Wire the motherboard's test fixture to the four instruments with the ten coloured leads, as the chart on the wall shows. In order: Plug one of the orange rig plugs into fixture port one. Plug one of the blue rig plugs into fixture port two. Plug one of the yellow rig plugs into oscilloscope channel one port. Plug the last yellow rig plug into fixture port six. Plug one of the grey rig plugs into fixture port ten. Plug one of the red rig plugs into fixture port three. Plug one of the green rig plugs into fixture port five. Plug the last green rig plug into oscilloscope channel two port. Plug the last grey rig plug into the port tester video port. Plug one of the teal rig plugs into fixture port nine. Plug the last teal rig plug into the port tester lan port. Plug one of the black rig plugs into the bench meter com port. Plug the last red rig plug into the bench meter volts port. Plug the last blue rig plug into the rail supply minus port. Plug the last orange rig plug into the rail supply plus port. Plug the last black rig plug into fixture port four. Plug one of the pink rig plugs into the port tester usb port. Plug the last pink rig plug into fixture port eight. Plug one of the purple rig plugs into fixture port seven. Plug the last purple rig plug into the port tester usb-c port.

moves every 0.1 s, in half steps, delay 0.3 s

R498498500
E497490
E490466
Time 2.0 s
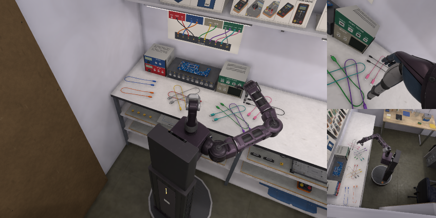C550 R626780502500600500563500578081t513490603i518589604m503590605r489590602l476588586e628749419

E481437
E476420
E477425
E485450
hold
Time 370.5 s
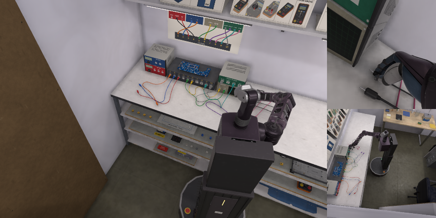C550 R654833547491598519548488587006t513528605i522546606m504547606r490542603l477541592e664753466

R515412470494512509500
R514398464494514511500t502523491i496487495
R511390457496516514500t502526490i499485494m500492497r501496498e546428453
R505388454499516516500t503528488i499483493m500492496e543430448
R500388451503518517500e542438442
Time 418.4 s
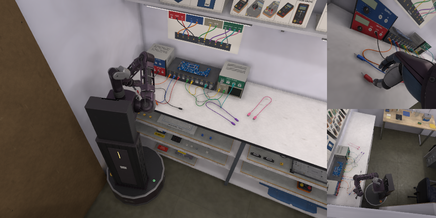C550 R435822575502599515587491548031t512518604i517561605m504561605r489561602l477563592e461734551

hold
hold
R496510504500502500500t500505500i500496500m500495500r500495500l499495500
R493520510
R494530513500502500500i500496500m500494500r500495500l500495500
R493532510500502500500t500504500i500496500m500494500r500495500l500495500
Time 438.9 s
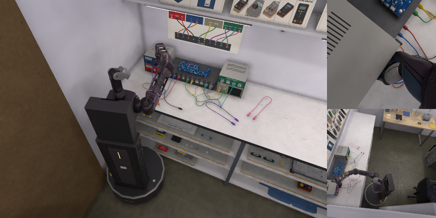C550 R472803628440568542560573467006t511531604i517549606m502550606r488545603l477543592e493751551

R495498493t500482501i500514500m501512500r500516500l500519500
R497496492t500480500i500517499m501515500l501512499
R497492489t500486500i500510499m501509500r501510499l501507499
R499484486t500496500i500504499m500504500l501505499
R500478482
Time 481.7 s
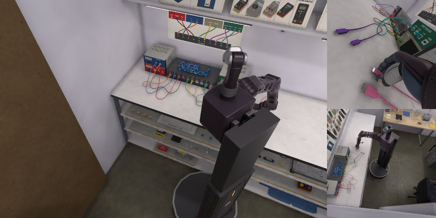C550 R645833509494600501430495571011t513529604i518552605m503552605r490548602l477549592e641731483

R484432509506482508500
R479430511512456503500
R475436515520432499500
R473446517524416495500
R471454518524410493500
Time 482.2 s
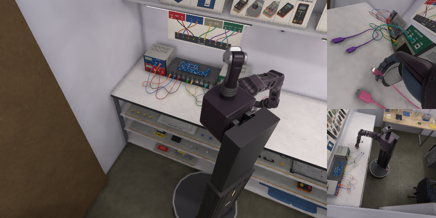C550 R643825511489599503429490570011t513529603i518552605m503552605r490548602l477549592e644723484

R473458517524410493500
R473462517524410493500
R475466517524410493500
R475470519524410493500
R475472519524408493500
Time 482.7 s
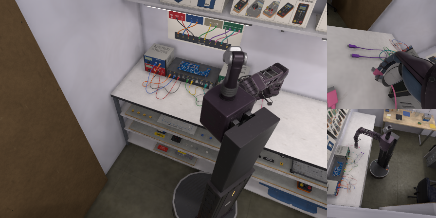C550 R637812515487598513401486509011t513529603i518552605m503552605r490548602l477549592e646714486

R475474519522410491500e481492525
R473476519519408489500
R473478521517410489500
R475480521515408487500
R477482519511410487500
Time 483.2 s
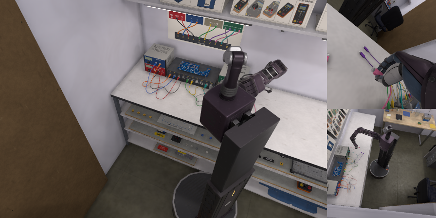C550 R631805520480596521423498436011t513529603i518552605m503552605r490548602l477549592e643711489

R477482519511408483500
R477486521509408481500
R477488521507410480500
R477492521505410478500
R479494521505410476500e462494530
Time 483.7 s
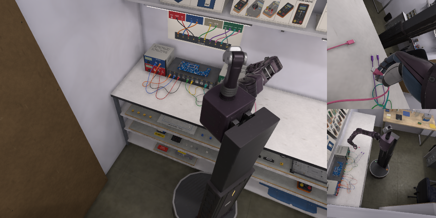C550 R626800526476596515490513401011t513529603i518552605m503552605r490548602l477549592e638709495

R481498521503410474500
R483502519501418474500
R485506517499432474500
R489512517499450476500
R495520516501472480500
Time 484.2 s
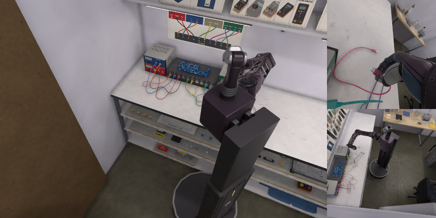C550 R622798531487599504564512424011t513529603i518552605m503552605r490548602l477549592e630707501

R499522512501488486500
hold
Rt501520492m501492497
R498498498
hold
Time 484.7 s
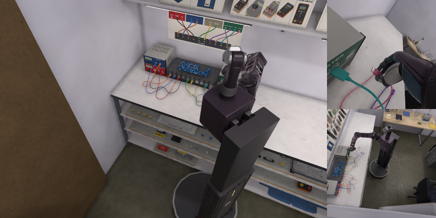C550 R620802536504600501588497453011t513529603i518552605m503552605r490548602l477549592e621711506

hold
R505498512
R514498529
R520498543
R521498547
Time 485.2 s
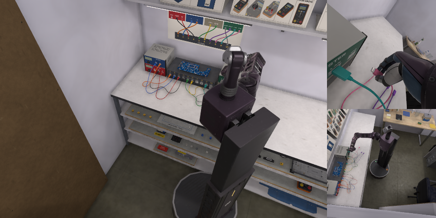C550 R620802536505600501588496453011t512529604i518551605m504552605r490548602l477549592e620711507

R518498545
R516498535
R511498523t503520492
R507498514
R504500508
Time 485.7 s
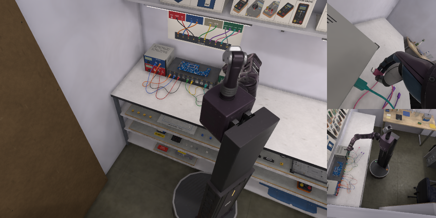C550 R625802546504600501588496453011t512529604i518551605m504552605r490548602l477549592e615714508

R502498506
R502498504
R502498504
R502500504
hold
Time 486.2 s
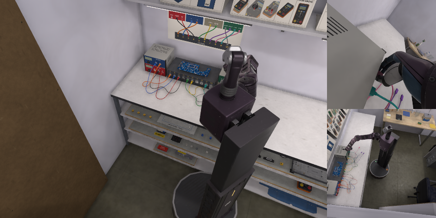C550 R627802550505600501588496453011t513529604i518551605m504552605r490548602l477549592e612717509

Rt504523490m500493497r500499500l500499500
hold
hold
R502498504t505529486i499483494m500490496
R502498508t505531484i499482493
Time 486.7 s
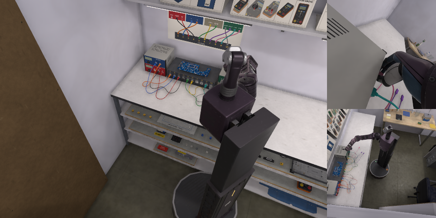C550 R627802551505600501588496453011t512529603i518551605m504552605r490548602l477549592e612717509

R503498510m500489496r500498500
R505500514t506531484i497481492m501488495l500499500
R505500516
R505500516
R505498514
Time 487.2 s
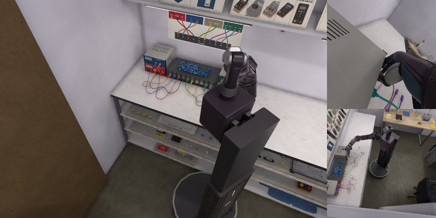C550 R628802551505600501588496453010t510530603i520551605m503554606r490548602l477548592e611718509

hold
R503500510
hold
hold
hold
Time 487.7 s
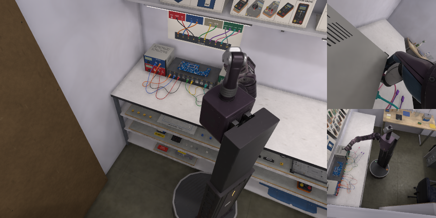C550 R628802552505600500588496453010t505530603i513552605m503554606r489548603l477547592e609720509

R501500512
hold
R503500514
R505500516
hold
R505500516
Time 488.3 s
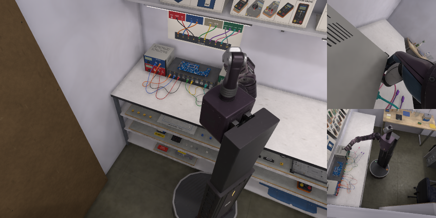C550 R629802553505600500588496453010t505531603i513552605m503554606r489548603l477547592e608720509

hold
hold
hold
hold
R497500514502508500500
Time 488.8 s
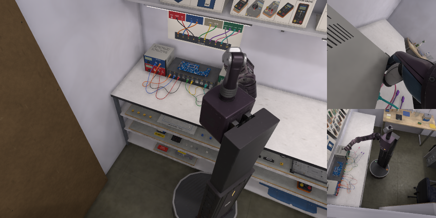C550 R629802553505600500588496453010t504531602i513552605m503554606r489549603l477547592e608721509

R493502512500512500500
R497502510496508502500
R499498512492498504500
R503496512494488504500e484500503
R507496510498484502500e508476508
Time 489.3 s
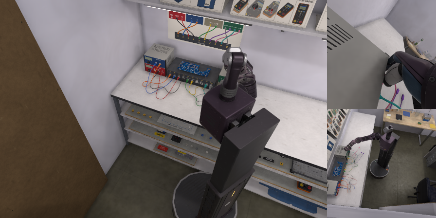C550 R629802553505600500586496449010t505531603i513552605m503554606r489549603l477547592e605723509

R509500510504484498500
R509502510510488495500
R507504510514494495500
R505506512514502495500
R503506514508510498500
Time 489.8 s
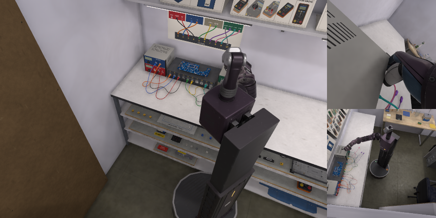C550 R629802553504600498589496455010t506530603i513552605m503554606r490547603l477547592e605721510

R501504516502514500500
R501502518496514502500
R501500516490510505500
R509498510486504507500
R507496514488496507500
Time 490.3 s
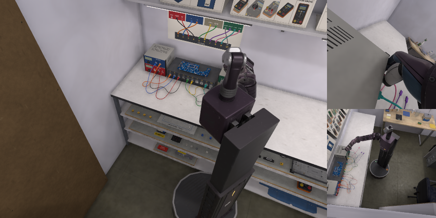C550 R629802554507600505587496451010t505531603i513552605m503554606r489547603l477547592e606719510

R507496518498490500500e486500503
R505500514508490498500e519448517
R507500510
hold
R507500512500498500500
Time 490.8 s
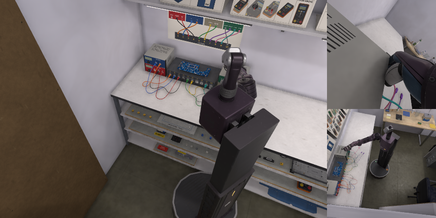C550 R628802554504600498587495450010t505531603i513553605m503554606r489548603l477547592e599728508

hold
hold
hold
R502500504t510527487i504481493m501489496r500499500l500501500
R500498498t508510496i504491497m500498498r500507500l499508501
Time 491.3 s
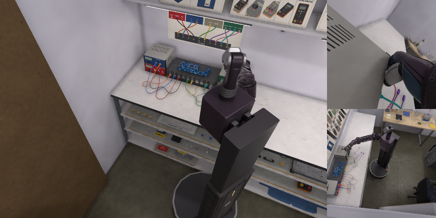C550 R628802554505600501588496452010t506531603i513553605m503554606r489548603l477547592e602720511

R498498494t506490501i503506500m500508499r499512500l498515501
R498498494t505483501i501513499m500512499r500515500l500517500e516490499
R496496494t505481501i502514500m500512500l501513499
R497490490t501488501i502512500m500506500r501508499l501508499
R495480486t500496500i502508500m500501500e524480499
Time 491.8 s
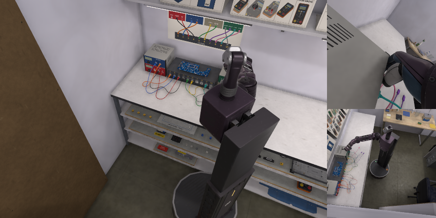C550 R628802553505600501588496452013t509529603i516554605m503555605r489553603l476554593e604716511

R493470484498500502500i501502500e534472496
R491464476495500510500i500498500e550466491
R490460466493504520500i499496500
R498458458499522528500
R506460456508542532500
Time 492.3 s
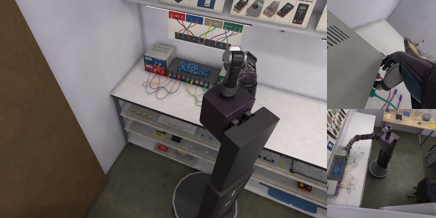C550 R627798551504600501588497453043t513513604i519569605m503566605r490566602l477568592e609712511

R514468457516564531500
R520476461518582529500
R520486461513592523500
R520492459507594518500
R517498451496596508500
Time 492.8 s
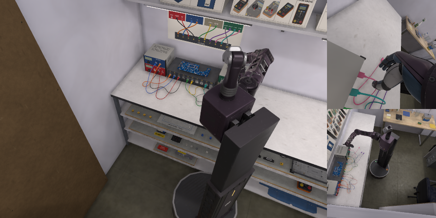C550 R627790542482598509567519429041t513513604i518566605m503566605r490566602l477568592e628702503

R513500445488594503500
R509504435478592497500
R504506426470588492500
R498506424465574488500
R494504432467558488500
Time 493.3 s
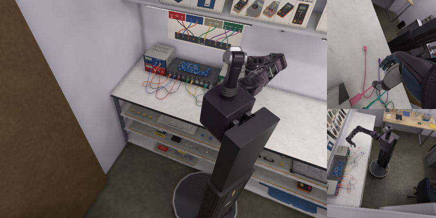C550 R632789531488596524494523403041t513513604i518566605m503566605r490566602l477568592e642702492

R493504442472540492500
R494504458480524495500
R495502474
R495500490496502498500
R498498498
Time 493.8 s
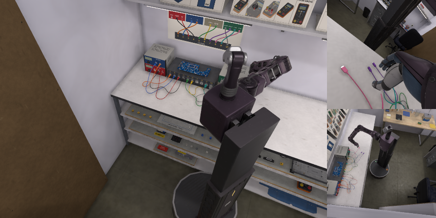C550 R632790516503600502448504415041t513513604i518566605m503566605r490566602l477568592e647703487

R498498500
hold
B496497499
B486490497
B474482494
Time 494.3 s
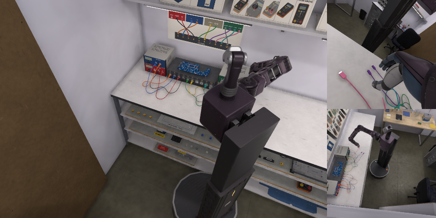C550 R631790513504600497444500417041t513513604i518566605m503566605r490566602l477568592e647703487

B464475492
B460473491
B464475492
B475482494
B489492497
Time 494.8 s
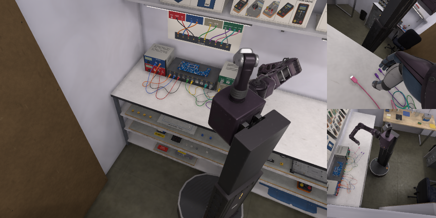C550 R647791506504600497443500418041t513513604i518566605m503566605r490566602l477568592e659703481

hold
hold
hold
hold
hold
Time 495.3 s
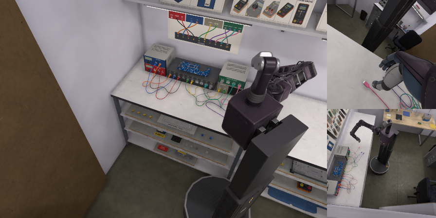C550 R658790501504600497442500419041t513513604i518566605m503566605r490566602l477568592e673703475

hold
hold
hold
hold
hold
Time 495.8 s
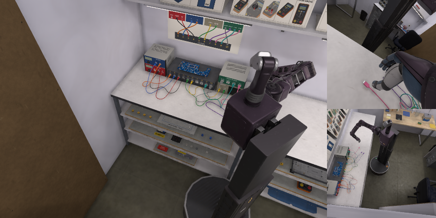C550 R658791501504600497442500419041t513513604i518566605m503566605r490566602l477568592e673703475

hold
R498508498e498510502
R498524498e498526502
R498542498e496542504
R498554500e495548508
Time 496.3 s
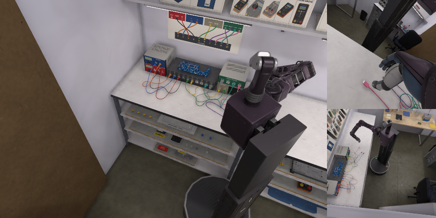C550 R658791501504600497442500419041t513513604i518566605m503566605r490566602l477568592e673703475

R498556500e493550509
R498548500e496548504
R498544498e500546500
R498542498e502546498
R498534498e505546494
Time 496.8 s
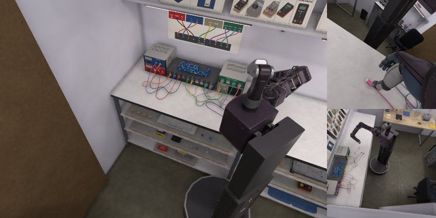C550 R658802501504600497442500419041t513513604i518566605m503566605r490566602l477568592e672712476

hold
hold
hold
hold
hold
